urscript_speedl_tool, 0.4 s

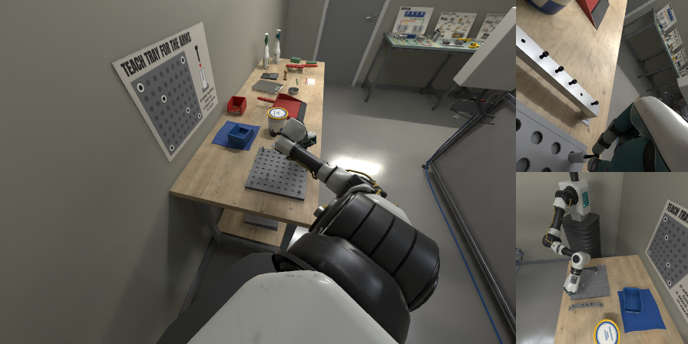R 227 574 606, 33 94 -11, 42 -4 91, 0, tips 15 36 125, 17 55 126, 7 44 69, -10 40 62, -21 40 56. Base. Head -43 50. Camera 1542, 0 77 64, 100 0 0

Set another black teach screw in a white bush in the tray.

speedl(in_tool([0.000, 0.002, 0.011, 0.00, 0.00, 0.00]), a=5)
rq_move(255)
set_thumb([0.000, 0.000, 0.000])
set_index([0.000, 0.000, 0.000])
set_middle([0.000, 0.000, 0.000])
set_ring([0.000, 0.000, 0.000])
set_little([0.000, 0.000, 0.000])
set_base([0.000, 0.000, 0.000])
set_head([0.00, 0.00])
